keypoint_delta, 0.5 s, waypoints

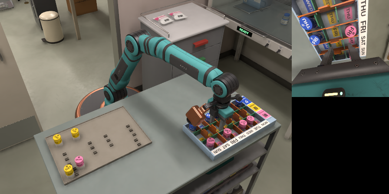R 301 896 843, 0 100 1, 53 0 -85, 46. Base. Camera 1869, -1 65 76, 100 2 0

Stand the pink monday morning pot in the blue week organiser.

R303499447499501499498501499 B500500500
